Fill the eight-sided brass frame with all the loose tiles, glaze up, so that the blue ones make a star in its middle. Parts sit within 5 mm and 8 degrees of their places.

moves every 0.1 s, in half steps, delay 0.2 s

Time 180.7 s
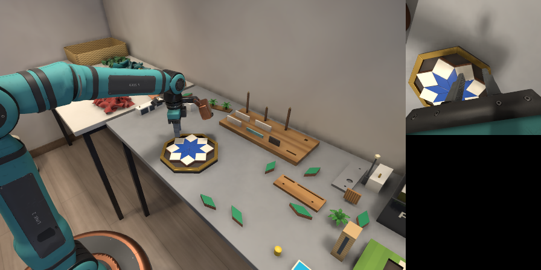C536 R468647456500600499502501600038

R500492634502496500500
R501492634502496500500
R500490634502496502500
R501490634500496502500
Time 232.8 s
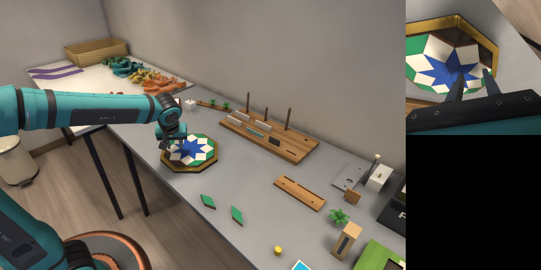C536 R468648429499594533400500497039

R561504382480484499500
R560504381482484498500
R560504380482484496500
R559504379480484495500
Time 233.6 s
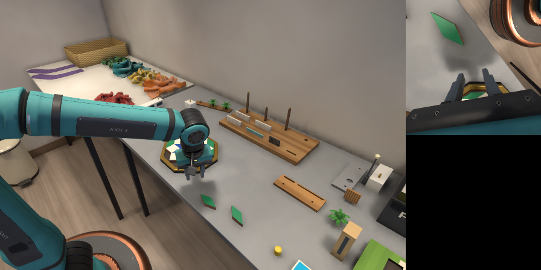C536 R489650389497599512403500477039

R537516423483486493500
R523520448487490494500
R512516474492494498500
hold
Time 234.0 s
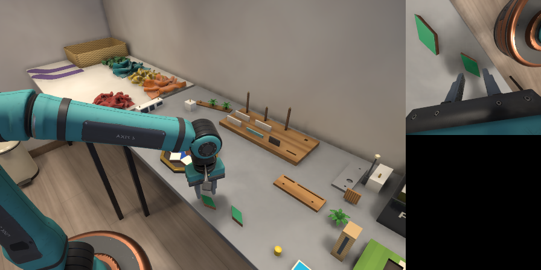C536 R497652372499600503405500469039

hold
R498498499
hold
hold
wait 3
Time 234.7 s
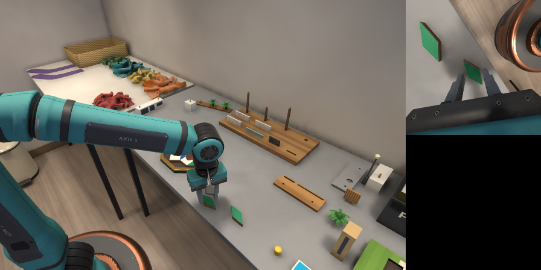C536 R498654370500600500406500467039

hold
R497506503
R496514505
R496516505
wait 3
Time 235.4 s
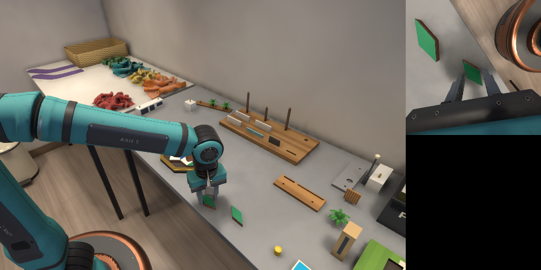C536 R498656371500600500406500467039

R498498499500500500486
hold
hold
hold
R497490503
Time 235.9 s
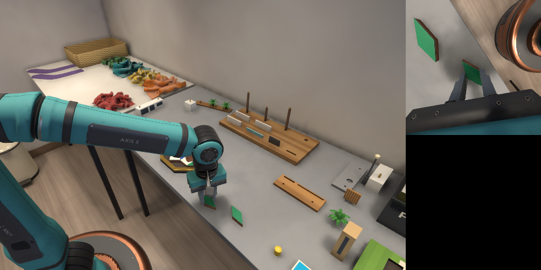C536 R498656371500600500406500467028

R494474506500496500496
R483458524500490500500
R466446548500484500500
R450450571500480500500
R439462588500478500500
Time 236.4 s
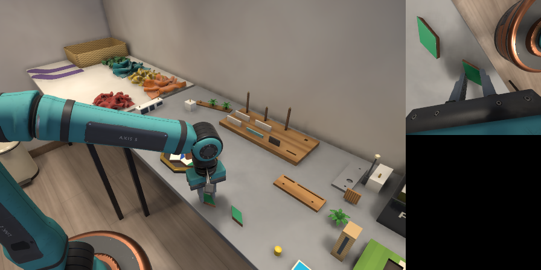C536 R497653372500600500406500465028

R435476594500478500500
R434488597502478501500
R434494597502478501500
R434498598502476501500
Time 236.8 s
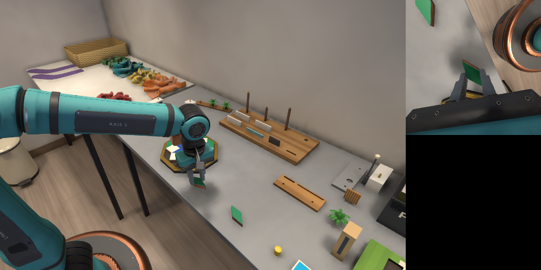C536 R488646386500600499411500454028

R436500595502478501500
R440502588502478501500
R449508572502480501500
R464514551502482501500
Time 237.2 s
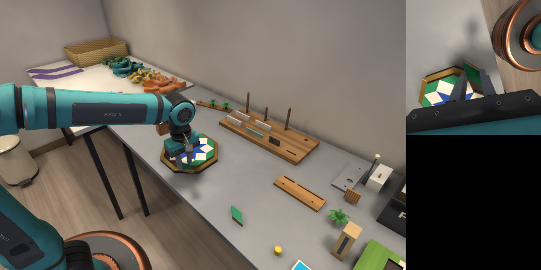C536 R477646402500600499418500442028

R477514528
R490508512
R496502502
hold
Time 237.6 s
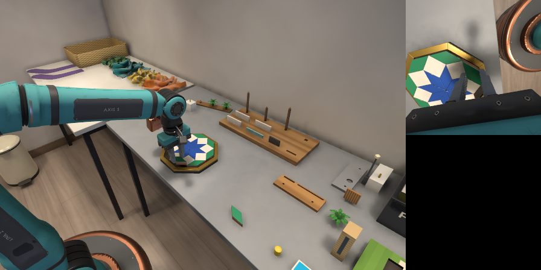C536 R470648413500600500425500434028

hold
hold
R497504500
R496510502
R497514503
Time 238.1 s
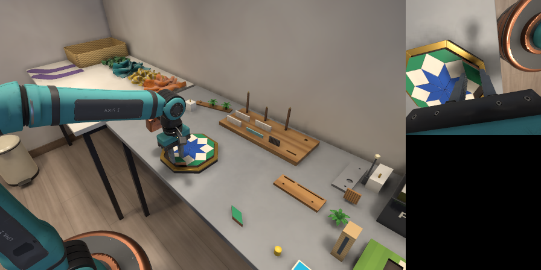C536 R470648413500600500425500434028

R500512503
R500512503
R500512500
hold
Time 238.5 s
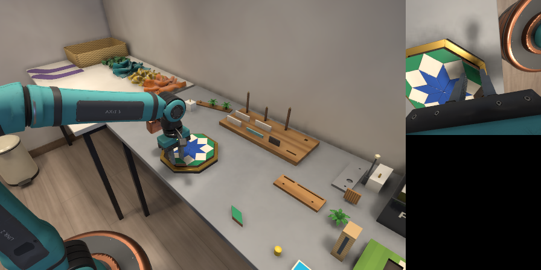C536 R470651414500600500425500434028

hold
hold
hold
R498498499500500500510
R498498499500500500508
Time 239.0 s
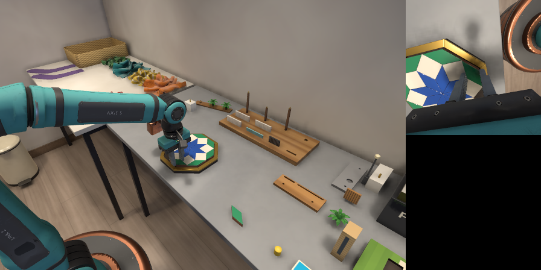C536 R470652414500600500425500434028

hold
hold
R504492493500500500503
R514480481
R534476458
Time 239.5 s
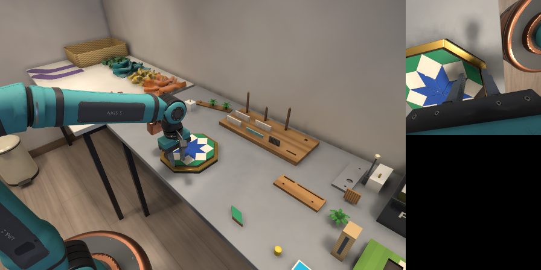C536 R470652414500600500425500434036

R559478430
R578488409
R588496397500498497500
R591502394
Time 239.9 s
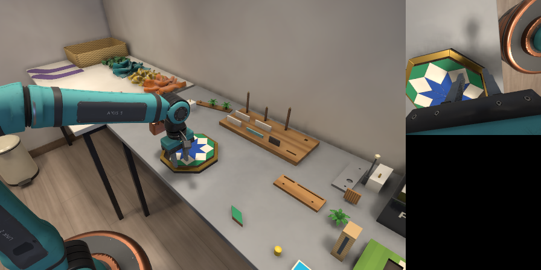C536 R475649408499600500425500434039

R591504394499498499500
R590504393
R591502393
R592502392
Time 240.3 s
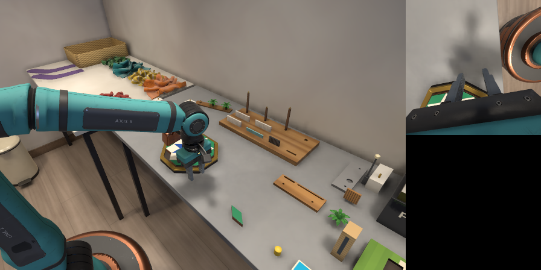C536 R490649390500600501426500433039

R591502393499498499500
R588504396
R582508404
R567512421
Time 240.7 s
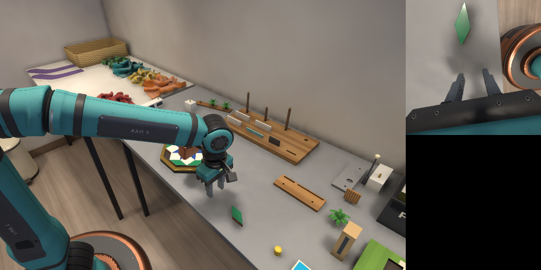C536 R506650372499600501426500433039

R546518444
R526516469
R509510487
hold
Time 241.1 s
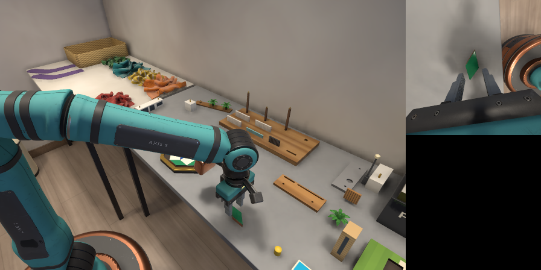C536 R519652358499600501427500432039

hold
hold
R499506501
R497512503500498500500
R497514503
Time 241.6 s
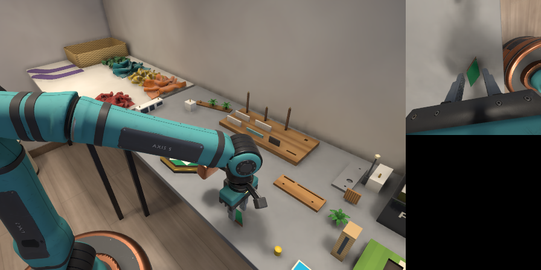C536 R520654356500600500427500432039

R497508503
hold
hold
R499498499499500499486
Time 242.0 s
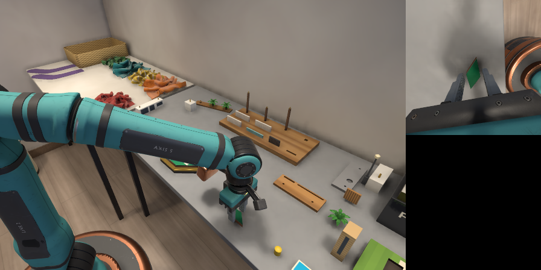C536 R520656357500600500427500431039

hold
hold
hold
R497494503
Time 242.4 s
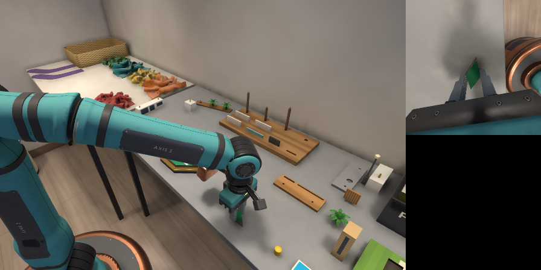C536 R520656357500600500427500431028

R493480507500500500496
R484464518
R460450542
R437450567
R420458589500502500500
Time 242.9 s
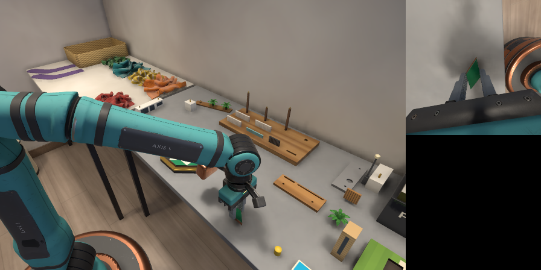C536 R519654358500600500427500432028

R413470596
R410482600
R408490600
R408494600
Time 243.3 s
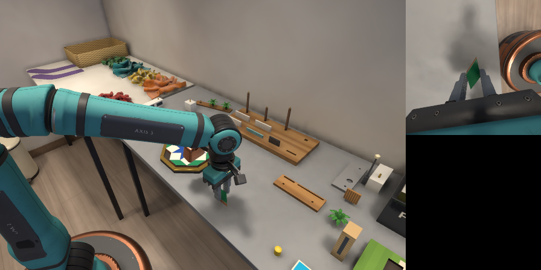C536 R508647371500600499427500432028

R408496600
R408498600503502500500
R408498600
R407500599
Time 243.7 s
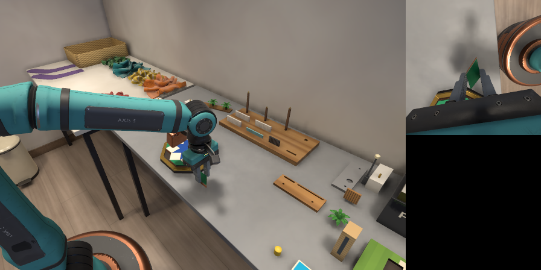C536 R492646388500600499426499432028

R409500598
R409498598
R409498598
R413500594
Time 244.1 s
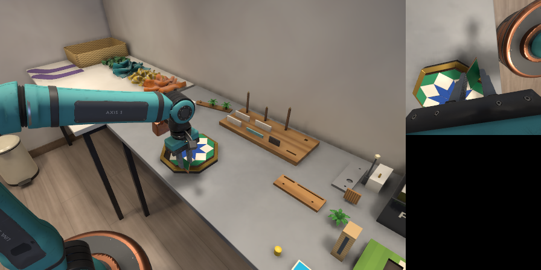C536 R477646405501600499426500433028

R422504584
R443510564503502503500
R463516542
R480514520
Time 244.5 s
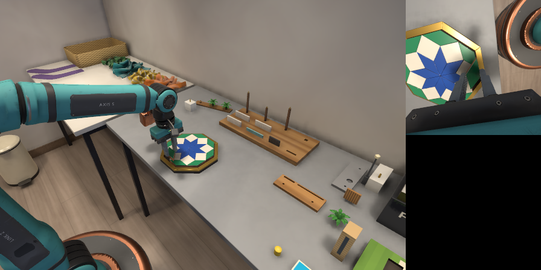C536 R462646421501600499426500433028

hold
R497500500500500500500
hold
hold
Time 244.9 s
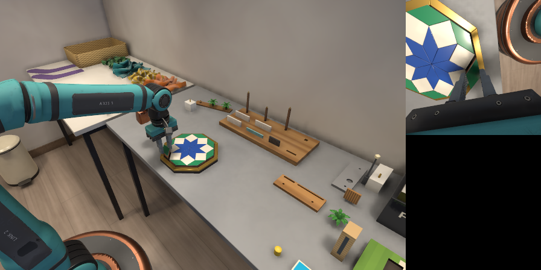C536 R457648427500600500425500434028

R501504498
R503512497
R505514497
R507512498
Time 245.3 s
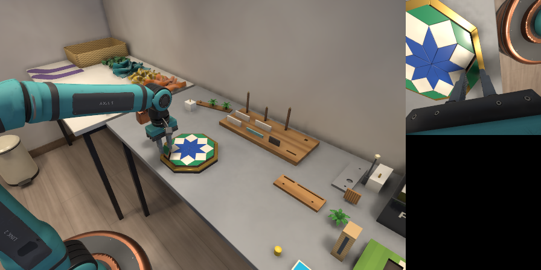C536 R458648427500600500425500434028

R504510498
R501510499
R499508499
hold
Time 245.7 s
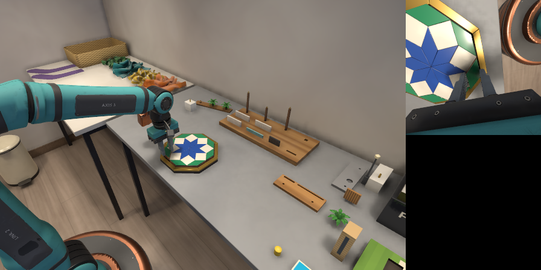C536 R459651427500600500425500434028

hold
hold
R499498499500500500510
R500498497500500500508
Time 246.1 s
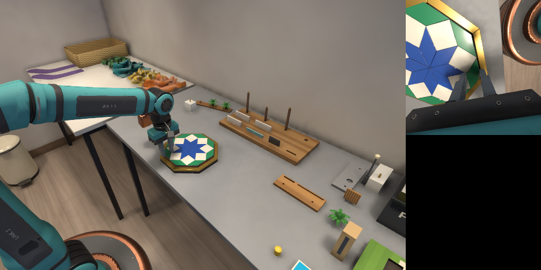C536 R459652427500600500425500434028

hold
hold
R499494499
R499478499
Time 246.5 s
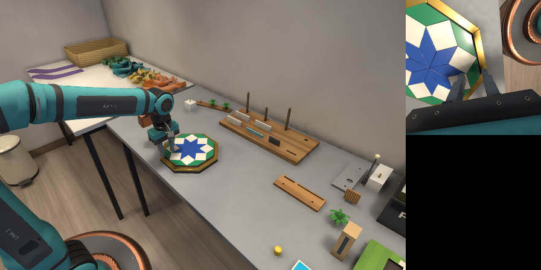C536 R459652426500600500425500434036

R497454497
R494418495
R490388491
R480374480
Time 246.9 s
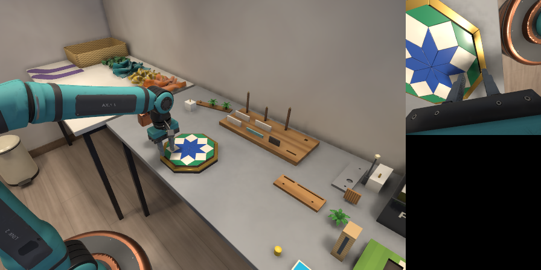C536 R459650426500600500425500434036

R470376468
R453402453
R444428443
R446456447
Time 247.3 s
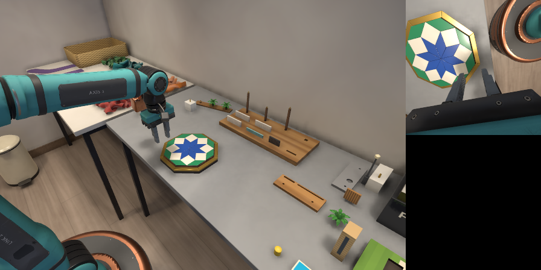C536 R456630424500600500425500434036

R459474459
R477488477
hold
hold
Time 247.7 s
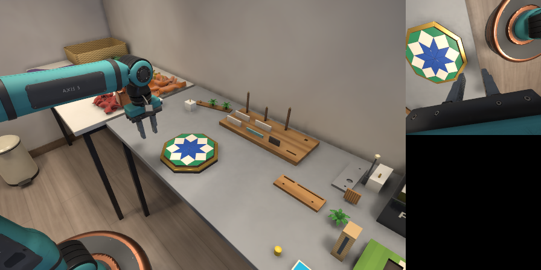C536 R447620415500600500425500434036

hold
hold
hold
hold
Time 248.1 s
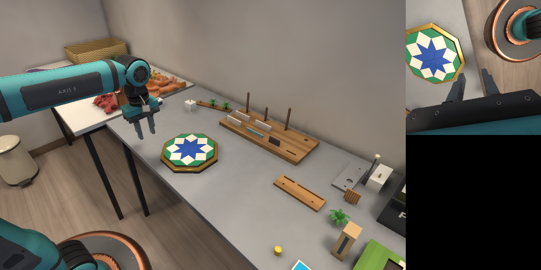C536 R447620414500600500425500434036

hold
hold
hold
hold
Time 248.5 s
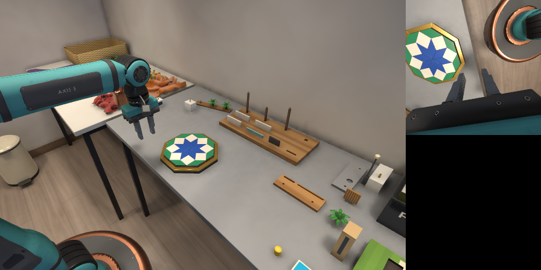C536 R446620414500600500425500434036

hold
hold
hold
hold
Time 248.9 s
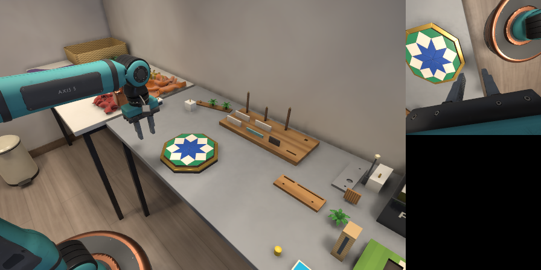C536 R446620414500600500425500434036

done
